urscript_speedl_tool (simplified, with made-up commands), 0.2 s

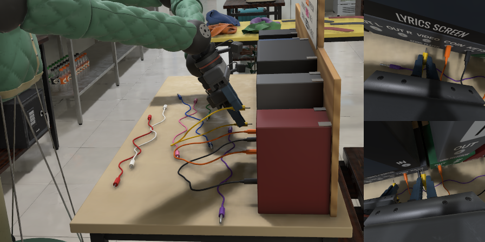R 117 409 1303, 49 87 -7, -15 0 -99, 11. L 137 506 1446, 50 87 -7, -14 0 -99, 11. Base. Camera 567, -2 32 95, 100 7 0

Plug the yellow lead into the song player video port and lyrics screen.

right: speedl(in_tool([0.004, -0.001, 0.003, 0.00, 0.00, 0.00]), a=5)
right: rq_move(255)
left: speedl(in_tool([0.004, 0.003, 0.010, 0.00, 0.00, 0.00]), a=5)
left: rq_move(255)
set_base([0.000, 0.000, 0.00])
